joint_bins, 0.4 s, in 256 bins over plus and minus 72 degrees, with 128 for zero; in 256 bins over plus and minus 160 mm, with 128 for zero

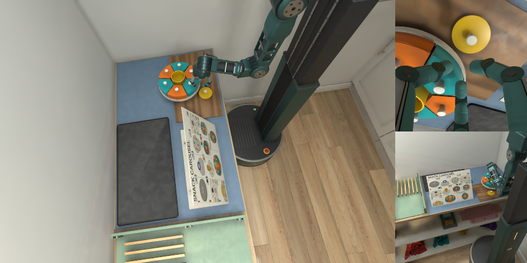R joints 0 0 116 -41 -109 -96, 386 -64 111, 12 3 -99, 12 99 4, 27, tips 0 -22 152, 19 11 152, -19 11 152. Torso joints 829. Base. Camera 440 620 1117, 0 -37 -93, -99 15 -6

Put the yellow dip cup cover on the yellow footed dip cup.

120 116 122 126 138 154 53 128 127 128 128 128 128 127 128 128 128 128 128 128
